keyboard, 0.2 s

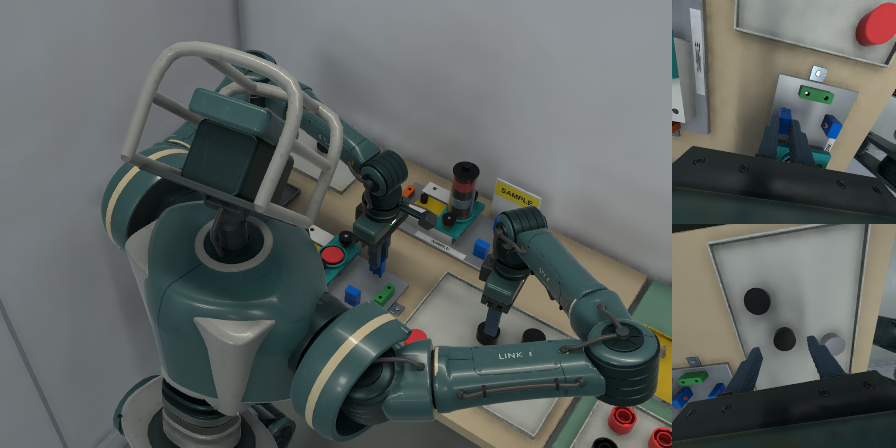R 289 1112 853, -1 100 -1, -50 -1 -86, 63. L 89 1127 994, 0 100 1, -60 1 -80, 15. Base. Camera 1192, 1 72 69, 100 -1 0

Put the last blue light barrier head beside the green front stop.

L> f5 x6
